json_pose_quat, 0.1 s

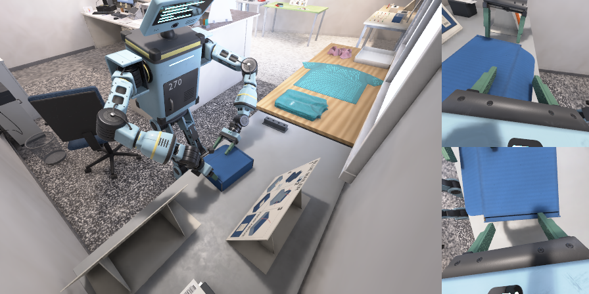R 492 -256 80, 5 42 -91, 100 -3 4, 90. L 442 -92 83, 1 -91 -41, -100 3 -9, 76. Base. Camera 929 -694 860, -45 56 -70, 78 62 -1
{"right": {"position": [0.492, -0.256, 0.080], "rotation": [0.136, -0.698, -0.683, -0.168], "gripper": 0.090}, "left": {"position": [0.442, -0.092, 0.083], "rotation": [0.363, 0.565, -0.620, 0.406], "gripper": 0.076}, "base": [0.000, 0.000, 0.000]}

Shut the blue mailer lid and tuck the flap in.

{"right": {"position": [0.487, -0.255, 0.070], "rotation": [0.150, -0.698, -0.684, -0.150]}, "left": {"position": [0.443, -0.091, 0.071], "rotation": [0.363, 0.576, -0.619, 0.391]}}
